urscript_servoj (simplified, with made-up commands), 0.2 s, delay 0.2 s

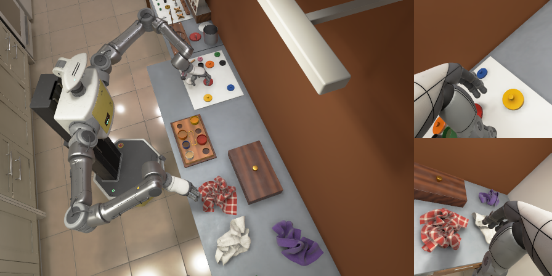R joints 46 93 -25 101 -102 78 -142, 576 -457 1116, 0 0 -100, 97 -26 0, 104, tips 9 -10 133, 25 112 135, 7 113 135, -11 113 131. L joints 74 73 -71 108 -120 68 -110, 629 277 960, 0 -1 -100, -98 -19 0, 64, tips 12 -11 134, 26 -91 136, 7 -91 136, -11 -44 71. Torso joints 691. Base. Camera 723 -833 2366, -3 46 -89, 100 1 -3
right: servoj([0.8076, 1.6197, -0.4315, 1.7679, -1.7810, 1.3633, -2.4702])
right: rq_move(0)
right: set_thumb([0.009, -0.010, 0.133])
right: set_index([0.025, 0.112, 0.135])
right: set_middle([0.007, 0.113, 0.135])
right: set_ring([-0.011, 0.113, 0.131])
left: servoj([1.2963, 1.2769, -1.2440, 1.8802, -2.0968, 1.1921, -1.9240])
left: rq_move(97)
left: set_thumb([0.012, -0.011, 0.134])
left: set_index([0.026, -0.091, 0.136])
left: set_middle([0.007, -0.091, 0.136])
left: set_ring([-0.011, -0.044, 0.071])
set_torso([0.691])
set_base([0.000, 0.000, 0.0000])

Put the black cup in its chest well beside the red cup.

right: servoj([0.8094, 1.6184, -0.4322, 1.7678, -1.7829, 1.3652, -2.4701])
left: servoj([1.2191, 1.4493, -1.2366, 1.8192, -2.0278, 1.0650, -2.0566])
left: set_index([0.026, -0.092, 0.136])
set_base([0.000, 0.000, -0.0001])
